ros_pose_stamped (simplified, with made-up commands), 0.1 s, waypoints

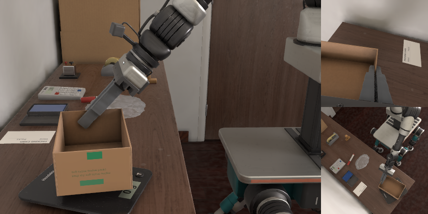R 675 325 901, 68 10 -72, 14 -99 0, 3. Camera 545 1084 1210, -4 -94 -34, -100 4 1
pose: {position: {x: 0.6755, y: 0.3252, z: 0.9010}, orientation: {x: -0.926, y: -0.063, z: -0.371, w: 0.027}}
gripper: {position: 0.0025}

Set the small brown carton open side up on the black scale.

pose: {position: {x: 0.6680, y: 0.3336, z: 0.9010}, orientation: {x: -0.928, y: 0.030, z: -0.372, w: -0.010}}
gripper: {position: 0.0045}
